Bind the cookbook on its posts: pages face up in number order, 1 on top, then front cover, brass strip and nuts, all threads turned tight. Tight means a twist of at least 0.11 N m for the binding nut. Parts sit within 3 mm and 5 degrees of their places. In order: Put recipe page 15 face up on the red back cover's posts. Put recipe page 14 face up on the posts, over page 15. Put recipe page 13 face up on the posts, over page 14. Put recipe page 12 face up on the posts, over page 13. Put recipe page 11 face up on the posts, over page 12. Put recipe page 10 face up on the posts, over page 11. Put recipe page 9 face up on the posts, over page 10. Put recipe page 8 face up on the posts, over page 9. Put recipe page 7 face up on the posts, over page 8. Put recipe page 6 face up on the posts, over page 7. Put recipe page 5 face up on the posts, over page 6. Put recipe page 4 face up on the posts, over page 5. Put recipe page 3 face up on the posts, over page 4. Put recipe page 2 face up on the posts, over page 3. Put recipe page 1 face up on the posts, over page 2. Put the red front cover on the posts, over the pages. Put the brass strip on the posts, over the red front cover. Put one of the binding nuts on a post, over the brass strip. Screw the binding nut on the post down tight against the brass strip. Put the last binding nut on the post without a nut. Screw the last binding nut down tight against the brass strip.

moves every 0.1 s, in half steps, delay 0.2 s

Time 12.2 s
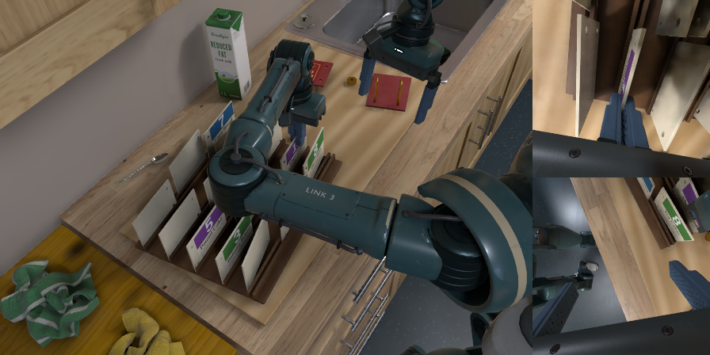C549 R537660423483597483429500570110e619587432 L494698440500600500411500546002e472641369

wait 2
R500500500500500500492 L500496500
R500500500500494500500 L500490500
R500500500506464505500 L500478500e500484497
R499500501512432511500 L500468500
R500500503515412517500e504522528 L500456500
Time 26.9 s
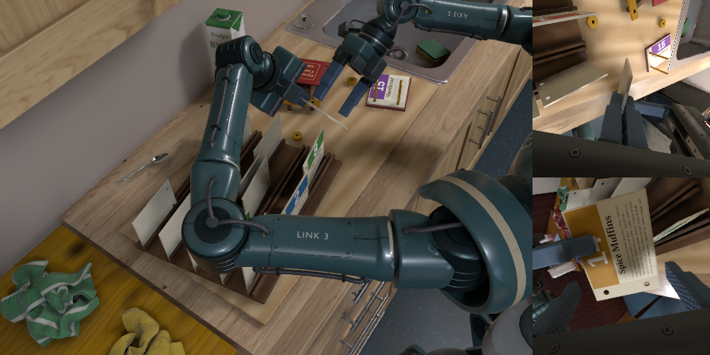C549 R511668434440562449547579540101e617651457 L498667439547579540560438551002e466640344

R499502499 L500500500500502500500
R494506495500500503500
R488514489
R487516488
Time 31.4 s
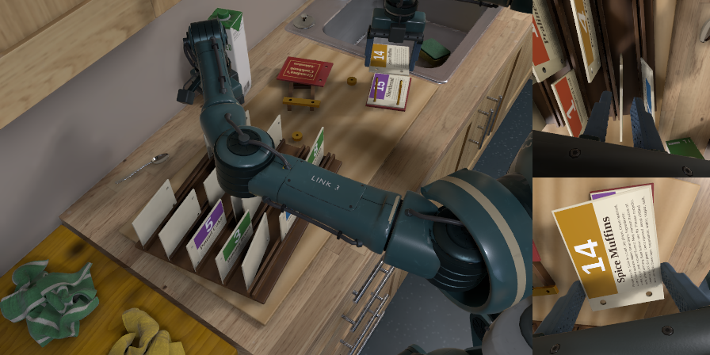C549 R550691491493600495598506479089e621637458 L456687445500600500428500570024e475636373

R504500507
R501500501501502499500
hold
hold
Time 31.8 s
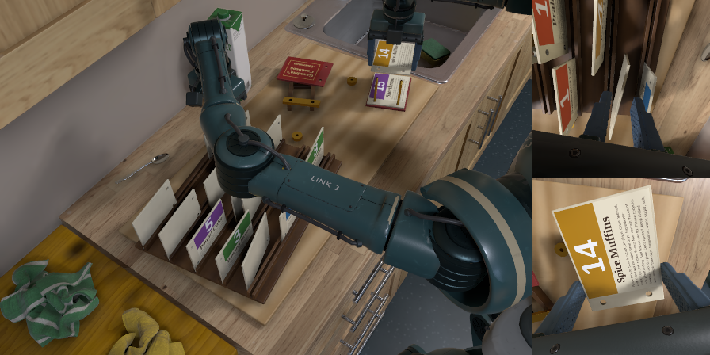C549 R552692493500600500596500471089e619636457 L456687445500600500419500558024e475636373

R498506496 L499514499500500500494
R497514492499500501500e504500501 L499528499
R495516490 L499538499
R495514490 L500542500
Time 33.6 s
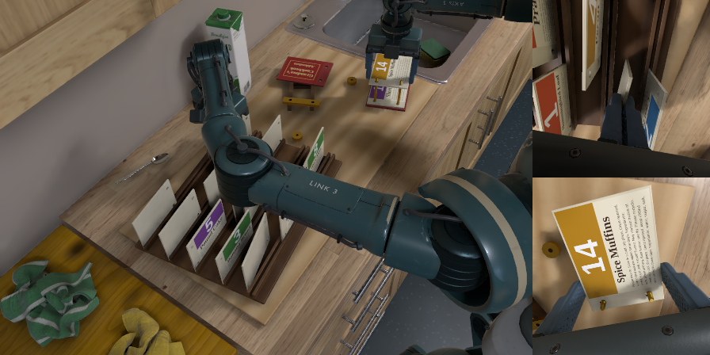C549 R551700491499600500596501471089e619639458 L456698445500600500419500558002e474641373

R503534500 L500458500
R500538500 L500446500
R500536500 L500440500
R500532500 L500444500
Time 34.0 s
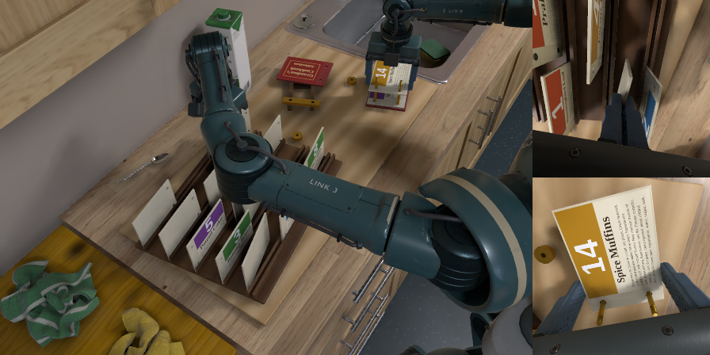C549 R551706491499600500596501471089e619642458 L456692445500600500419500558002e474638372

R500522500500500500512 L500456500e506474500
R500514500 L500470500
L500482500
L500492500
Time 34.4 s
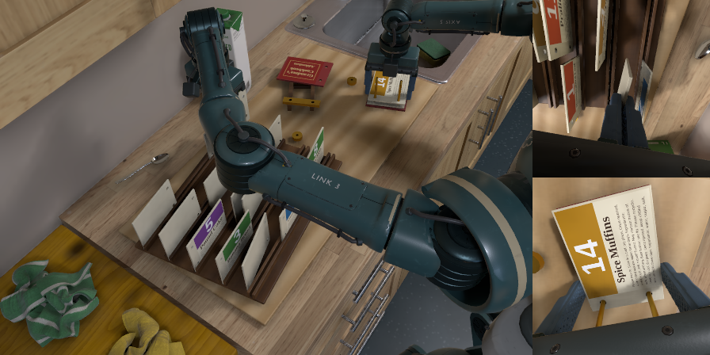C549 R551713491499600500596501471089e618646458 L456681445500600500419500558002e475633373

hold
hold
hold
hold
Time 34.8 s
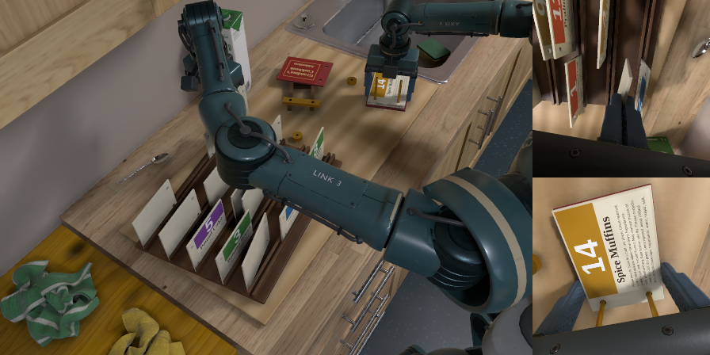C549 R551713491499600500596501471096e618646458 L456678445500600500419500558002e476632373

hold
R499492499 L500488500
R499482499499498501500 L500474500
R498464493496492504500 L500468500
R497448489493488507500 L501472499500506500500
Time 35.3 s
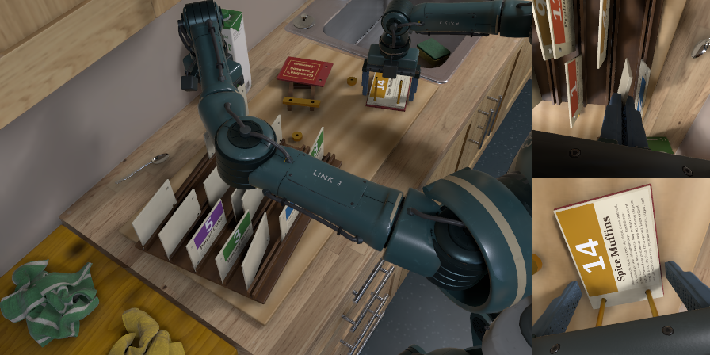C549 R551713491499600500596501471101e618646458 L456677445500600500419500558002e476631374

R494438483492482512500 L501484499500536500500
R492440473491478516500 L500494500500570500500
R491448466491476516500 L500500500499592501500
R489458462491476516500 L500500500500602503500e499496499
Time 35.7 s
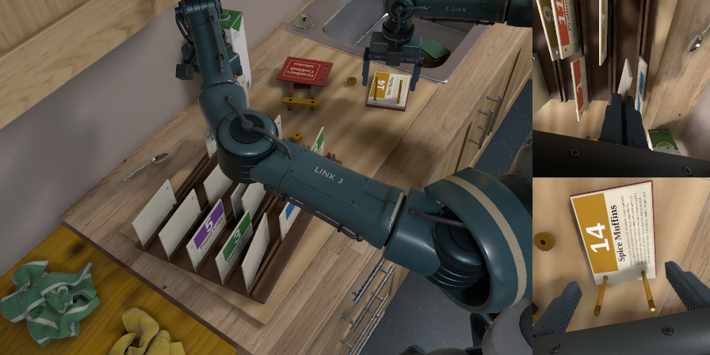C549 R550701488492600495598507482101e624640460 L456672445500600500431500572002e476630374

R485466455491478516500 L500500500500606500500
R484468450492478517500 L500500500500608500500
R483466443492476517500 L500502500500598500500
R484464438492478517500 L500500500500584500500
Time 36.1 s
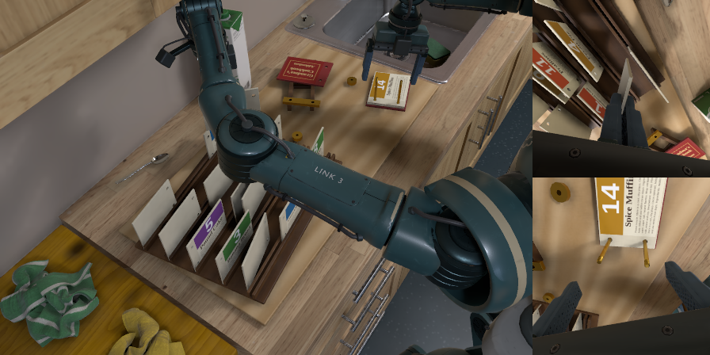C549 R548693480483598487598517497101e628639461 L456671445500600500491500600002e476629374

R482462434493478519500 L513500498504552496500e494498489
R481460433495478520500 L531498496510524490500
R481460433495478520500 L558496494516514483500
R481460433495478520500 L582496492522514477500
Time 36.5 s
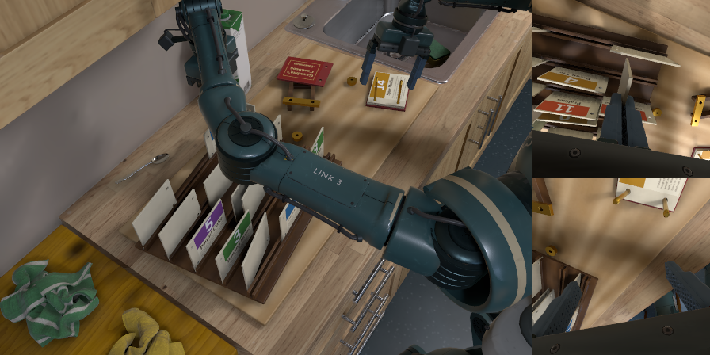C549 R544685467473594478594530512101e632639462 L457672445502600501549498587002e476630373

R483462437495480520500 L599496489523514475500
R485464440495480520500e506498500 L611494487525514474500e477522440
R486468445496480521500 L613492485526514475500e481518444
R484472450498480523500 L616492485528516477500e486518451
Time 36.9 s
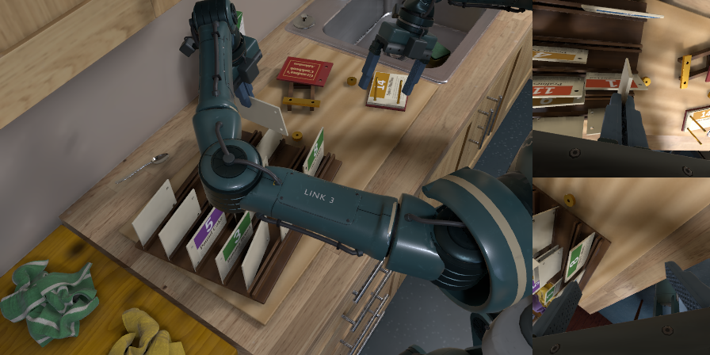C549 R540676452463588470585545526101e634639462 L473671443517597515557478579002e470634362

R482480452498480523500 L616492485529516475500
R479490455498482523500 L614492487529514475500
R480492462499482524500 L604492488528512477500
R485494472499482521500 L592492490528512479500
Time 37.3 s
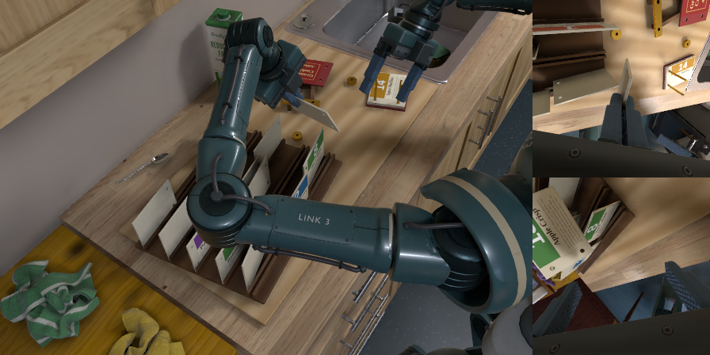C549 R536670440454580462572559537101e635640462 L498669440536588531559453565002e467638351

R491494483499488518500 L568492492522510482500
R495496490499492513500 L541494495515506487500
R498498496 L518498498508504494500
hold
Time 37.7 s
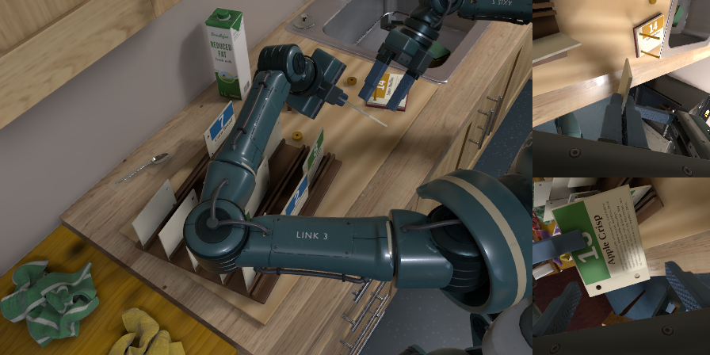C549 R533668434447572455557569545101e635645462 L518667438551574544555433549002e466643345

R500500500
hold
R500500500
R494508495501500501500
R490514490
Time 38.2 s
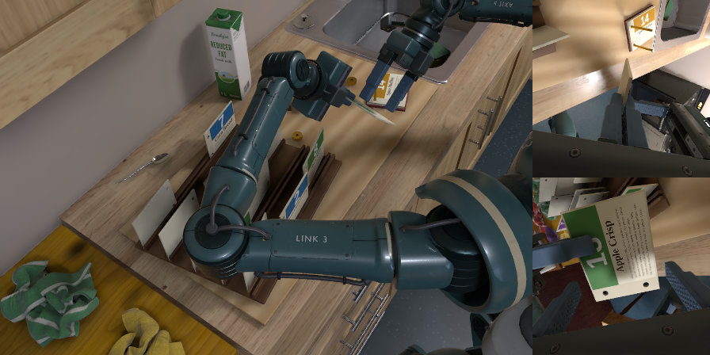C549 R533668433446571454554571545101e636646462 L520667438554571546554429545002e466644344

R487518488
R488516489500500503483
R493510493
R497504497500500500500
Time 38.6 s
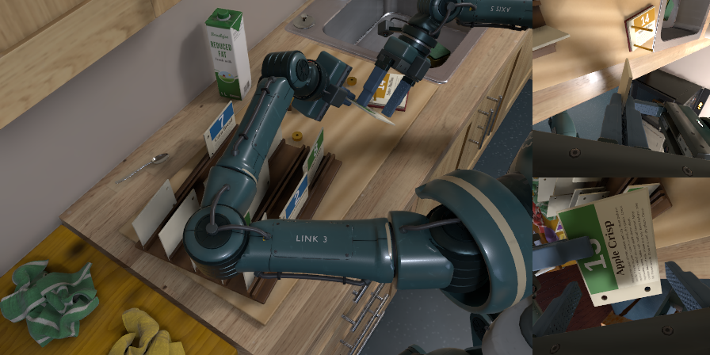C549 R531670431445571455554571546101e634647462 L520667438554571546554429546002e466644344

hold
hold
R500502500500500500493
R500502500500500500504
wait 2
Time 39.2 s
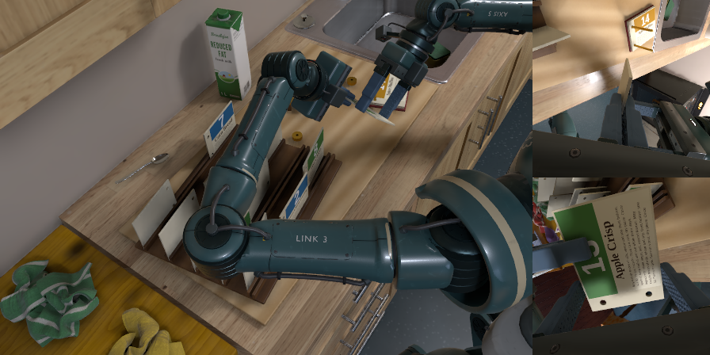C549 R530672431445570455553571546089e634648462 L520667438554571545554430546002e466644344

L500500500500500500511
hold
hold
L500500500
hold
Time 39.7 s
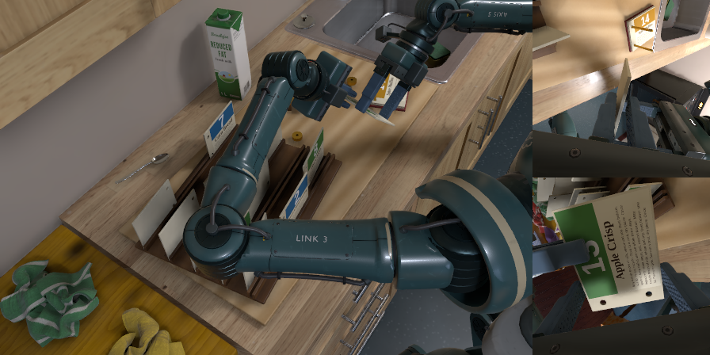C549 R530672431445570455553571546089e634649462 L520667438554571545554430546013e466644344

hold
L494492495500500500511
L485480486
R502500504500504494500e500498500 L472464477e499484472
R506504511500510486500e497480500 L461452469e499482463
R509508522499516477500 L458458460494496500500e500486465
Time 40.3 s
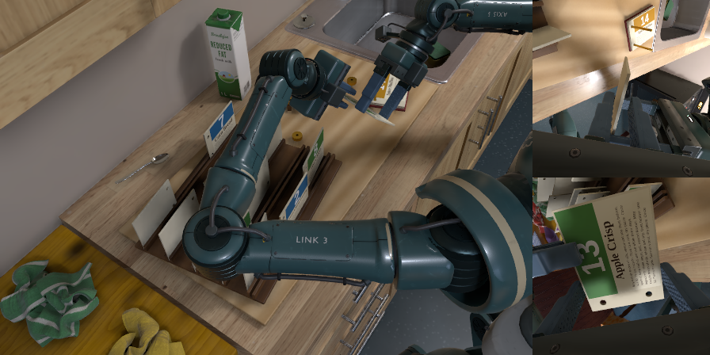C549 R530672431445570455553571546089e633648462 L518664436554571545554430546024e466642341

R512510534501520473500 L461478457489494503500e500490467
R515514545502522472500 L457504449480488509500e502494466
R520514557502524472500 L454524438472484512500e503492459
R525518567502524472500 L447540425471482514500e506498447
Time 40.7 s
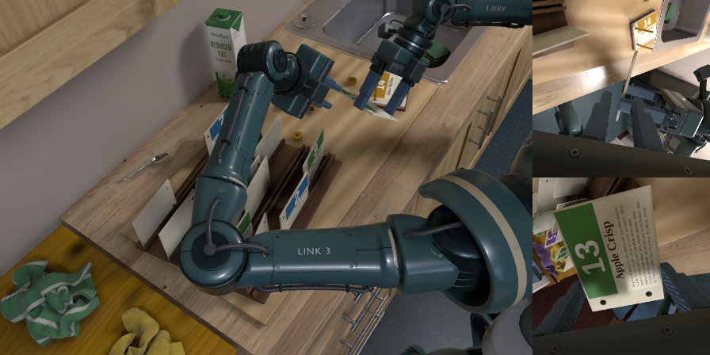C549 R532674435451578460568562539089e633644462 L510657428552573544554432550024e466640335

R528520578503524473500 L442544415469480515500
R528522584505526474500 L441546414469480515500
R530524591506528473500 L441546414472478515500
R531524592506526476500 L441546414474478516500
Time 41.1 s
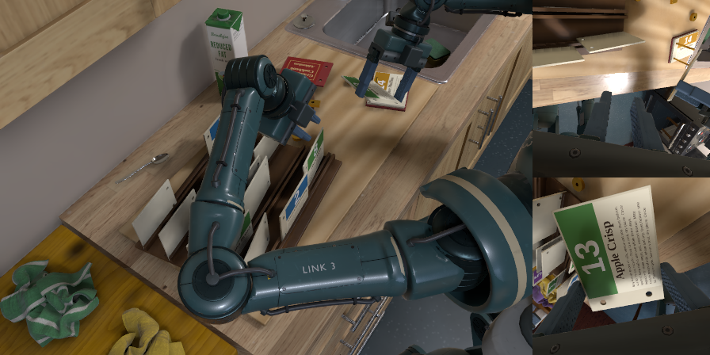C549 R538678452464589471587543524089e632638462 L497665410537588531551453572024e467640320

R531524592506526476500 L439546410474478519500
R530522588509528476500 L441548411474478519500
R528520581511528477500 L439552413475476521500
R525522573511528477500 L444552420478476520500
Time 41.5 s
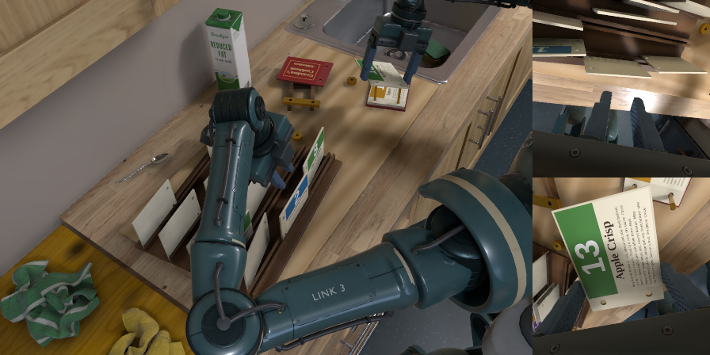C549 R544683470475595479596527508089e630636461 L486674393523595520543472586024e471641310

R522524562511530480500 L451546429479478519500
R518528550512530481500 L463532449482482516500
R515530539512528481500 L479518469488482513500
R511520527512522484500 L490508488493458507500
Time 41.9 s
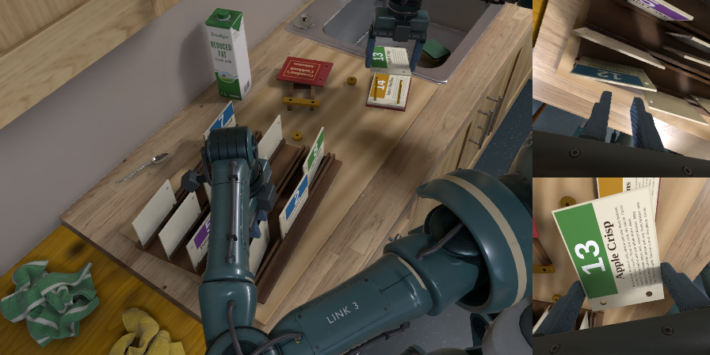C549 R550688488490599492598509485089e623635459 L473686373505600504528495596024e477641297

R506508517510516490500 L496502496499428501500
R503500508504508496500 L500498500500408500500
R501500501 L501498501500398500500e497504500
L501500501501394499500
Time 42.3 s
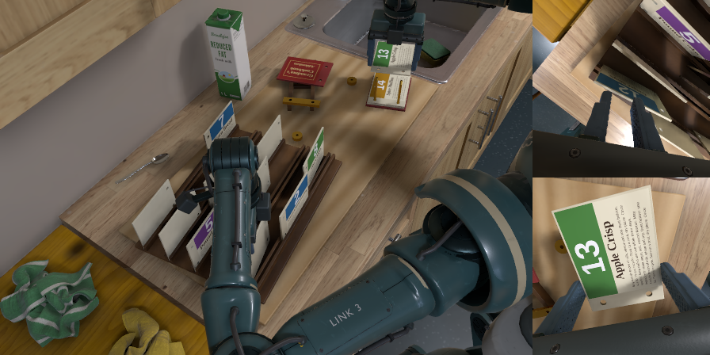C549 R552692493499600500596501471089e619635458 L470688371500600500497500600024e477641296

L500500500501394499500
L499500499500400500500
L500500500500416500500
L501500501500450500500
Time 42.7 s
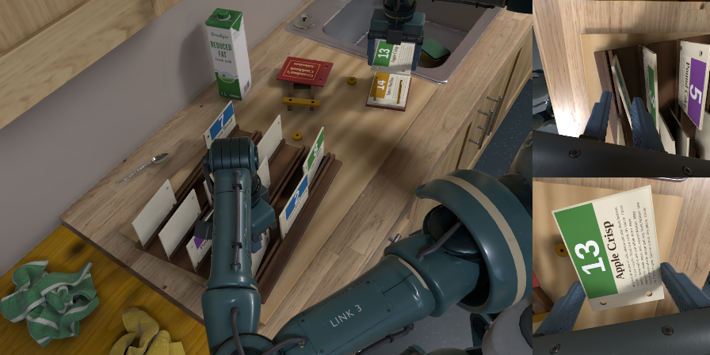C549 R552692493499600500596501471089e619635458 L471687371500600500421500561024e477641296

L500500500500482500500
hold
hold
R498508496 L500514500500500500494
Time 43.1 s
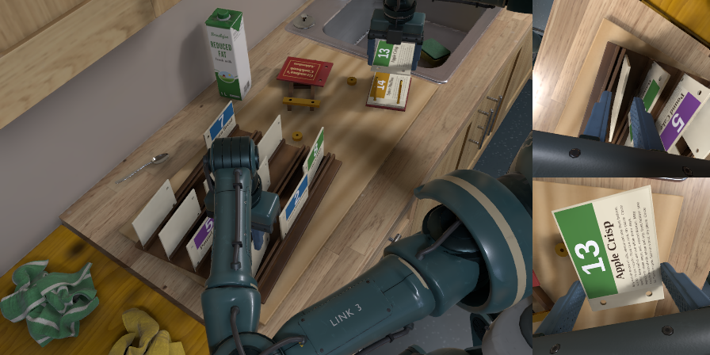C549 R552692493499600500596501471089e619635458 L471687371500600500406500534024e477640297

R497514492 L500528503
R498516490 L500536503
R498514493 L499538501e499506499
R498514496 L500530500
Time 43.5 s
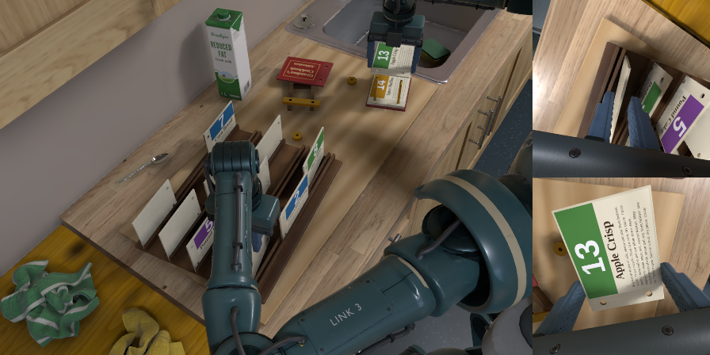C549 R552694492499600500596501471089e619636458 L471692371500600500406500533018e477640297

R497514497 L500518500501500499482
R499514499 L500510500
R500516500 L500504500500500500500
R501514501 L500502500
